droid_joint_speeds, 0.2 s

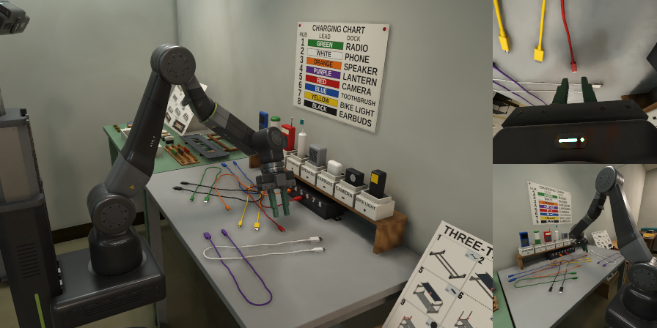R joints 1 34 94 -33 59 114, 522 -167 57, -5 -47 -88, 99 -11 0, 25. Torso joints 325. Base. Camera -68 -1038 610, 44 82 -36, 88 -47 1

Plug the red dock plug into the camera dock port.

[0.00, 0.05, 0.05, -0.04, -0.09, 0.03, 0.77, 0.000, 0.000, 0.000, 0.00]
